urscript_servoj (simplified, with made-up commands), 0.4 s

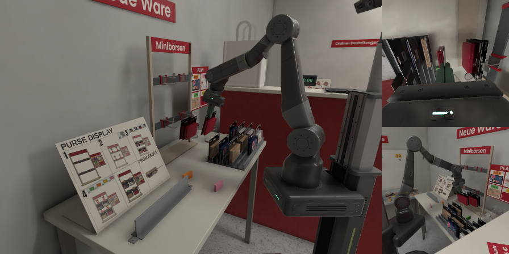R joints 40 25 87 3 53 -102, 412 -369 236, 21 -12 -97, 84 -48 25, 1. Torso joints 524. Base. Camera 534 813 524, -2 -96 -29, -100 2 1
servoj([0.6985, 0.4444, 1.5220, 0.0542, 0.9287, -1.7757])
rq_move(253)
set_torso([0.524])
set_base([0.000, 0.000, 0.0000])

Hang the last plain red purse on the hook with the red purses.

servoj([0.6827, 0.6017, 1.3858, 0.0701, 0.8335, -1.7721])
rq_move(255)
set_base([0.000, 0.000, 0.0002])
